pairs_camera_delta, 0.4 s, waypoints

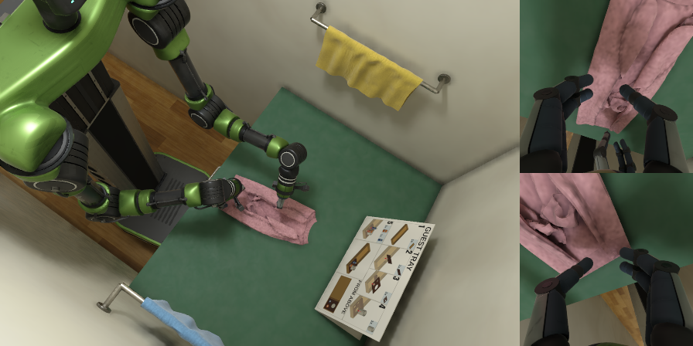R -113 97 1345, -9 33 94, -80 53 -26, 38, tips 0 -28 146, 12 27 147, -12 27 147. L 76 84 1332, -9 33 94, -16 93 -34, 37, tips 0 28 146, 12 -27 147, -12 -27 147. Base. Camera 2170, 9 -33 -94

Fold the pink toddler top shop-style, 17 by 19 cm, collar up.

R: position x=-16 y=+14 z=-6 rotation rx=-1.2 ry=+5.4 rz=+15.3 grip=+2 thumb thumb_x=+0 thumb_y=+0 thumb_z=+0 index index_x=+0 index_y=+0 index_z=+0 middle middle_x=+0 middle_y=+1 middle_z=+0 | L: position x=-82 y=-53 z=+15 rotation rx=+1.5 ry=-6.0 rz=-17.0 grip=+1 thumb thumb_x=+0 thumb_y=+0 thumb_z=+0 index index_x=+0 index_y=-1 index_z=+0 middle middle_x=+0 middle_y=+1 middle_z=+0
